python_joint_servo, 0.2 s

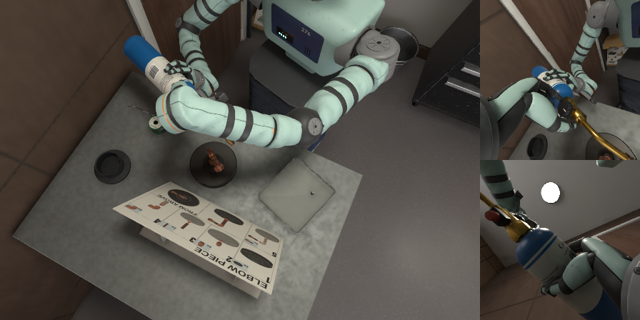R joints 33 39 -44 118 53 78 -94, 484 -143 281, 92 0 39, -39 0 92, 65, tips 12 3 104, 17 82 106, 3 78 105. L joints 101 22 -37 53 156 -131 9, 495 -31 320, -21 5 -98, 26 97 -1, 31, tips 13 -9 105, 13 -68 105, 5 -36 62. Torso joints 233. Base. Camera 689 314 979, -23 -22 -95, -68 74 -1
right.servo_j([0.571, 0.680, -0.773, 2.064, 0.928, 1.353, -1.645])
right.gripper.move(0.065)
right.move_thumb(0.012, 0.003, 0.104)
right.move_index(0.017, 0.082, 0.106)
right.move_middle(0.003, 0.078, 0.105)
left.servo_j([1.757, 0.387, -0.647, 0.930, 2.718, -2.281, 0.154])
left.gripper.move(0.031)
left.move_thumb(0.013, -0.009, 0.105)
left.move_index(0.013, -0.068, 0.105)
left.move_middle(0.005, -0.036, 0.062)
torso.move(0.233)
base.move(0.000, 0.000, 0.000)

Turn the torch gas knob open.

right.servo_j([0.573, 0.683, -0.772, 2.070, 0.938, 1.346, -1.649])
right.gripper.move(0.050)
right.move_thumb(0.016, 0.048, 0.093)
right.move_index(0.017, 0.066, 0.108)
right.move_middle(0.003, 0.061, 0.103)
left.servo_j([1.755, 0.388, -0.647, 0.934, 2.718, -2.280, 0.156])
left.gripper.move(0.024)
left.move_thumb(0.013, -0.014, 0.105)
left.move_index(0.013, -0.064, 0.105)
left.move_middle(0.005, -0.037, 0.062)
